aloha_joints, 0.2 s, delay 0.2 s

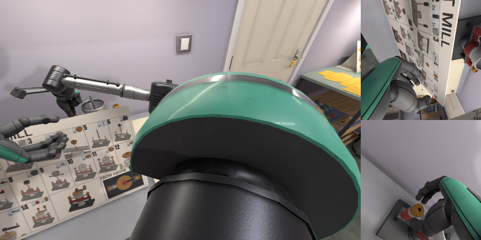R joints 56 55 -47 76 37 -73 55, 602 -465 154, 1 -2 -100, 77 -64 2, 37, tips 15 19 124, 24 71 125, 6 71 125, -10 42 58, -22 40 54. L joints 82 -4 -75 66 103 -68 140, 419 -286 283, -27 -95 -17, 1 -18 98, 30, tips 15 -24 124, 21 -69 126, 4 -69 125, -12 -70 122, -28 -72 109. Torso joints 336. Base. Head -73 38. Camera 44 -83 565, 20 -76 -62, -96 -29 4
[1.428, -0.072, -1.306, 1.154, 1.801, -1.185, 2.442, 0.31, 0.015, -0.024, 0.124, 0.021, -0.069, 0.126, 0.004, -0.069, 0.125, -0.012, -0.070, 0.122, -0.028, -0.072, 0.109, 0.983, 0.962, -0.827, 1.322, 0.653, -1.269, 0.952, 0.38, 0.015, 0.019, 0.124, 0.024, 0.071, 0.125, 0.006, 0.071, 0.125, -0.010, 0.042, 0.058, -0.022, 0.040, 0.054, 0.336, 0.000, 0.000, 0.000, -1.279, 0.660]

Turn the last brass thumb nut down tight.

[1.428, -0.071, -1.306, 1.154, 1.801, -1.185, 2.441, 0.31, 0.015, -0.024, 0.124, 0.021, -0.068, 0.125, 0.004, -0.069, 0.125, -0.012, -0.070, 0.122, -0.027, -0.072, 0.109, 0.983, 0.962, -0.827, 1.322, 0.654, -1.269, 0.950, 0.38, 0.015, 0.021, 0.124, 0.023, 0.073, 0.126, 0.006, 0.072, 0.125, -0.010, 0.041, 0.065, -0.021, 0.039, 0.060, 0.336, 0.000, 0.000, -0.001, -1.278, 0.660]
